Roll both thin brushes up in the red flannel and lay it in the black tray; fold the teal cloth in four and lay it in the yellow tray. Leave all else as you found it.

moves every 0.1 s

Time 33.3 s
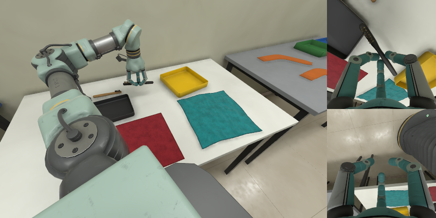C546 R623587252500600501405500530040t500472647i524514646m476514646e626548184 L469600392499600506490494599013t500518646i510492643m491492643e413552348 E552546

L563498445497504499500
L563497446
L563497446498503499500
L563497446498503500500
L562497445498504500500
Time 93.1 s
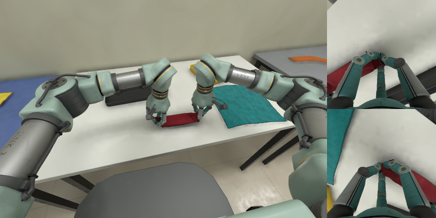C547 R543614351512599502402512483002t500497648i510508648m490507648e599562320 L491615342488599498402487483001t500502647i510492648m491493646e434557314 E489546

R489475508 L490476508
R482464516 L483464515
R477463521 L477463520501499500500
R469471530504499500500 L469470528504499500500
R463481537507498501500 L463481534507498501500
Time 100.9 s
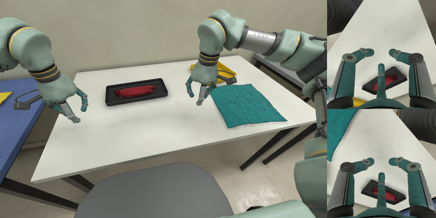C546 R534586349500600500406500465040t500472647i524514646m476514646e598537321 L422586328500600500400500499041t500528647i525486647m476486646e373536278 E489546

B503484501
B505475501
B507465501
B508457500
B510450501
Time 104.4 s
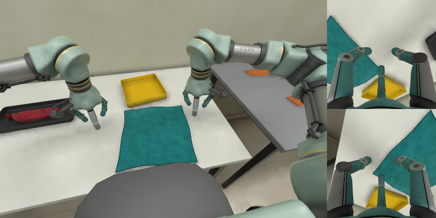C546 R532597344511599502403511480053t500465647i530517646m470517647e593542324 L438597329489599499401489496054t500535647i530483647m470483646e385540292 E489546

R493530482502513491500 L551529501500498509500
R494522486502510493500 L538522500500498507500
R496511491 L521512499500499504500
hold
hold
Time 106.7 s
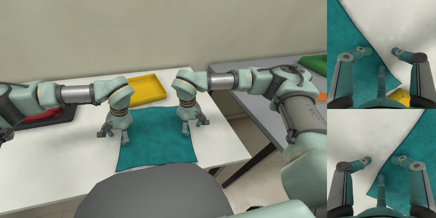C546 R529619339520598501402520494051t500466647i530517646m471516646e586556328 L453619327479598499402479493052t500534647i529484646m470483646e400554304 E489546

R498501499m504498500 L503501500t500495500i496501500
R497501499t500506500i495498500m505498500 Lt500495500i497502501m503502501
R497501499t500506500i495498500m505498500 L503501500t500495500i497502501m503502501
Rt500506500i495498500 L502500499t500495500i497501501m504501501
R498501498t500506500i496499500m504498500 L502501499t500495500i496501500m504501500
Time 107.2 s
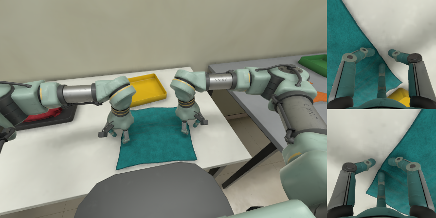C546 R528620339520598501402520494034t500476647i523512646m478512646e585556328 L454620328479598499402479493037t500526647i524488646m476488646e401554304 E489546

Rt500506500i496499501m504499501 Lt500495500i495501500m505501500
R498501498t500506500i496499501m504499501 L502501499t500495500i496501500m504501500
Rt500506500i496499501m504499501 Lt500495500i496501500m504501500
R498501499t500506500i495498500m504498500 L502501499t500495500i496501501m504501501
Rt500506500i495498500m505498500 L502500499t500495500i497501501m503501501
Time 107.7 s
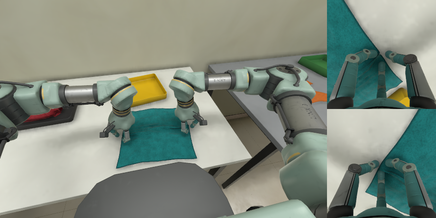C546 R527620338520598501402520494018t500485647i517509646m484509646e584556329 L455620328479598499402479493023t500518647i518491646m482490646e402554305 E489546

R498501499t500506500i496498500m504498500 L502500499t500495500i497501501m503501501
Rt500506499i496499500m504499500 L502501499t500495500i496501500m504501500
R498501498t500506499i496499500m504499500 Lt500495500i496502500m504502500
Rt500505500i496499500m504499500 L502501499t500495500i496502500m504502500
R498501498t500504500i496499500m504499500 Lt500495500i496501500m505501500
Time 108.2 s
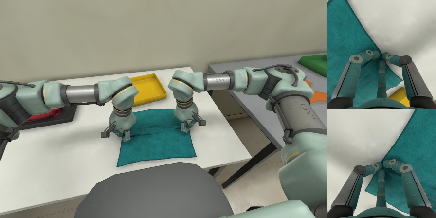C546 R526620338520598501402520495006t500494647i512505646m488506646e584556329 L456620328479598499402479493011t500510647i514494647m486494647e403554305 E489546

Rt500505500i495499500m504498500 L501501499t500495500i495501500m505501500
Rt500506499i495499500m500501500 Lt500495500i495501500m505501500
Rt500502499i495498500 Lt500495500i495501500m505501500
R500500499i495498500 L499499499500499500500t500495500i495502500m505501500
R500493499500498500500i495497500 L499493499500498500500t500495499i495502500m506501500
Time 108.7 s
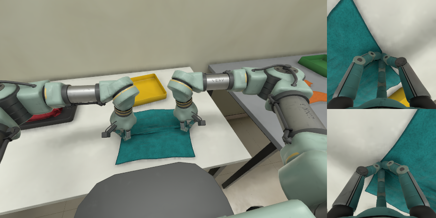C546 R526620338520598501402520495002t500494648i507504647m488506646e583556329 L457620328479598499402479493001t500504648i509495647m490496647e403554305 E489546

R500485499500496500500i494497499 L500485499500497500500i495503500m506502500
R499477499500494500500i493496499 L500477499500496500500i494504499m507503499
R499473498500494500500t500508496i491495494m506497497 L501472499500495500500i492505498m508505498
R499473498500495499500t500517490i480488485m517490489 L500473499500495500500t500492496i490506494m510506494
R499476498500496499500t500525483i472483474m525485481 L500476499500496500500t500482490i479512485m522512485
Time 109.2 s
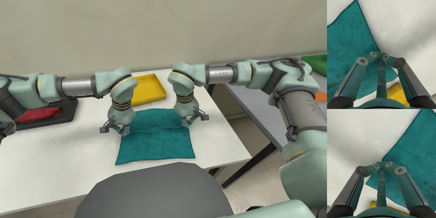C546 R526612338520598503403520488000t500495647i505504648m492504644e583550329 L457612327479598497403479487000t500505649i508496649m491496650e403549305 E489546

R499483500500497500500t500524483i471481473m524486481 L500484499t500474483i469517474m532517474
R500491499500498500500 L500491499500499500500t500473481i467518471m533518471
R500497499m522487483 Li468519472m533518472
Rt500521486i474483478m519489486 L500499499
Rt500514491i481488486m512493492
Rt500507495i490493492m504498497
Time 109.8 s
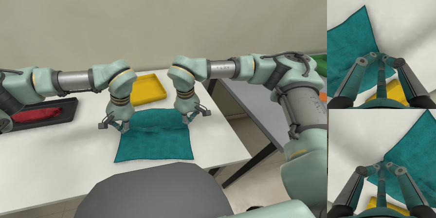C546 R526608338521598503403521485000t500495647i504505647m493504644e583547329 L457608327479598497403479485000t500503648i507496648m493496648e403546305 E489546

Rt500502498i496497497m498502501
Rt500502498i496497497
R499499499i496497497 L499499499
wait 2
R500499499500501500500t500500499i498499499m499502501
Rt500487501i510506501m491506502
R501499499500502500500t500478500i522513501m482511502
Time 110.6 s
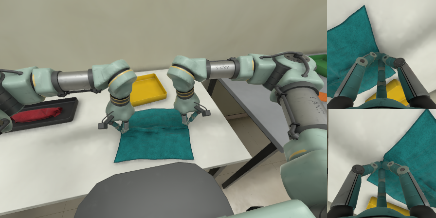C546 R526608338521598503403521486011t500487647i509508647m487509646e583547329 L457608327479598497403479485000t500503648i507496648m493496648e403546305 E489546

R501499499500502500500t500477500i525514500m480511501
R501499499500503500500t500481499
R501499499500503500500t500489500i509504499m493504500
R501499499500503500500t500495500
R501499499500503500500m499500500
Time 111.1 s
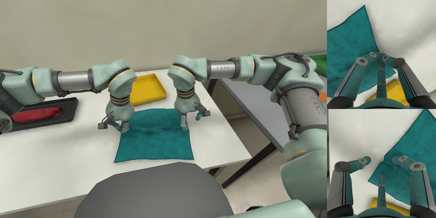C546 R526608338521598502403521490055t500464646i531519647m470518647e583548329 L457608327479598497403479485000t500503648i507496648m493496648e403546305 E489546

Ri500499500
R501499499500502500500t500501500
R501500499501502500500
R501500499501502500500
R500499499500502500500
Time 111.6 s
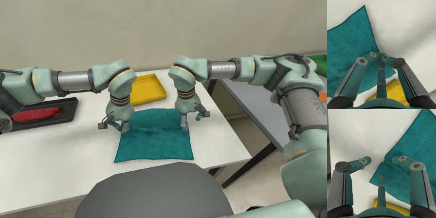C546 R527609338521598502402521493055t500465646i531518647m470518647e584548329 L457608327479598497403479485000t500503648i507496648m493496648e403546305 E489546

R500499499500502500500
Ri500499500
hold
hold
R500509499500501500500
R499519499500502500500
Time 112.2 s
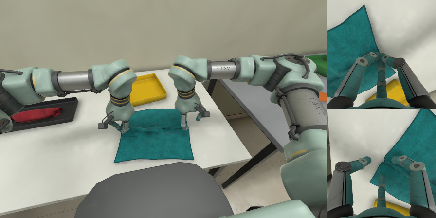C546 R527609338521598501402521495054t500465646i531517647m470518647e584549329 L457608327479598497403479485000t500503648i507496648m493496648e403546305 E489546

R499525500500503500500
R499522500
R500517500
R500514498
R500509498
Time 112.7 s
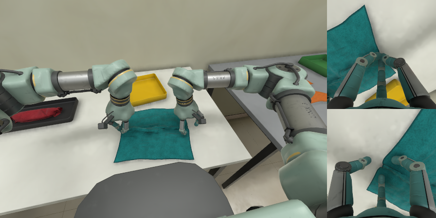C546 R526619338521598501402521497054t500465646i531517647m470518647e584555329 L457608327479598497403479485000t500503648i507496648m493496648e403546305 E489546

hold
hold
Ri500501500
hold
Rt500504500i496499500m504499500
R499501499m504498500
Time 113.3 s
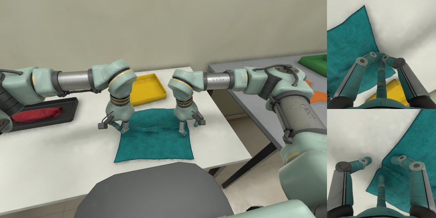C546 R526619338520598501402520497050t500467646i529516646m471516646e584556329 L457608328479598497403479485000t500503648i507496648m493496648e403546305 E489546

R497501499t500504500
Rt500504500i496499500m504498500
R497501499t500504501i496499501m504499501
R498501499t500504501m504499501
R498501499t500505500i497499501m504499501
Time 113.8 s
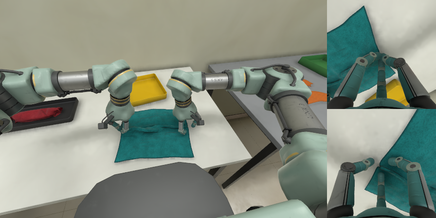C546 R525620339520598501402520497037t500473647i523512646m476512646e583556329 L457608327479598497403479485000t500503648i507496648m493496648e403546305 E489546

R498501498t500506499i496499500m504499500
R498501499t500506499i496499500m505499500
R498501499t500505500i496499500m504499500
R498501499t500504501i497499501m504499501
Rt500504501i497499501m503499501
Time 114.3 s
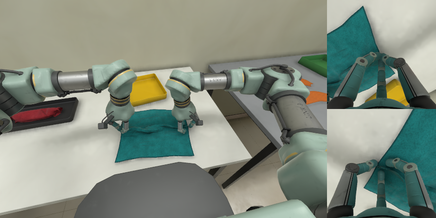C546 R524620338520598501402520497023t500481647i518509646m482509646e582556330 L457608327479598497403479485000t500503648i507496648m493496648e403546305 E489546

R498501498t500505500i497499501m504499501
Rt500506499i496499500m504499500
R498501499t500506499i496499500m504499500
R498501499t500505500i496499501m504499501
Rt500504500i497499501m503499501
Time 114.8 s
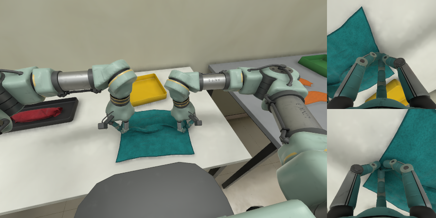C546 R523620338520598501402520497009t500489647i512506646m489506646e581557330 L457608327479598497403479485000t500503648i507496648m493496648e403546305 E489546

Rt500505500i497499501m504499501
Rt500505500i496499500m504499500
Rt500505500i496499500m505498500
R500500498t500507499i495498500m505498500
R500495498t500502499i495498500m501500500
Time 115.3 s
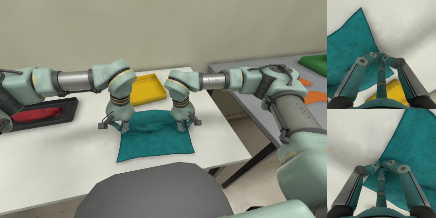C546 R523620339520598501402520497004t500491649i510505648m491505648e581556330 L457608328479598497403479485000t500503648i507496648m493496648e403546305 E489546

R500489498499499500500i494498499
R500480499500496500500t500510495i492496495m509495495
R501473499500492500500t500518491i483490488m521489487
R501471499500490500500t500525485i474485478m530483477
R502473499500490500500t500525483i473485477m532482474
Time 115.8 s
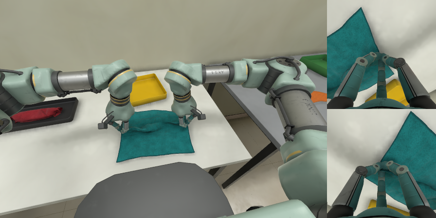C546 R524611338520598502403520489000t500495647i507503646m490506648e581551330 L457608327479598497403479485000t500503648i507496648m493496648e403546305 E489546

R501481499500493500500
hold
R500496499
hold
hold
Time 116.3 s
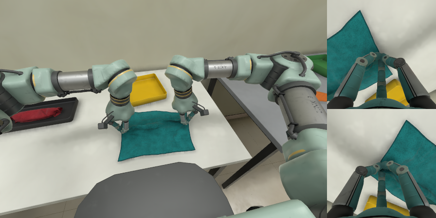C547 R524608338520598503403520484000t500496646i507503646m491506648e582547329 L457608327479598497403479485000t500503648i507496648m493496648e403546305 E489546

hold
hold
hold
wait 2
R501489491 L501489491
R503478483 L503478483
